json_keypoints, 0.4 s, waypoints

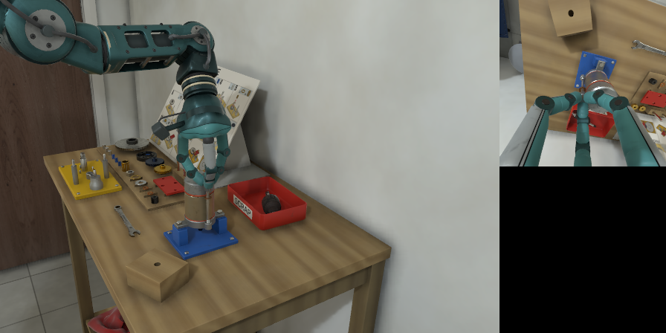R 565 -6 151, 6 1 -100, 33 94 2, 5, tips 0 -11 152, 9 5 151, -9 5 152. Base. Camera 187 -659 494, 54 75 -39, 81 -58 2
{"arm": {"points": [557.6, -6.5, 270.7, 560.4, -17.7, 150.6, 568.7, 5.9, 151.2], "thumb": [0.0, -11.2, 151.9], "index": [9.3, 5.4, 151.3], "middle": [-9.1, 5.3, 151.8]}, "base": [0.0, 0.0, 0.000]}

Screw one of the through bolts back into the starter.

{"arm": {"points": [555.9, -6.1, 276.5, 558.1, -13.7, 156.4, 571.9, 0.8, 157.4], "thumb": [0.0, -11.3, 151.9], "index": [9.3, 5.4, 151.4]}}
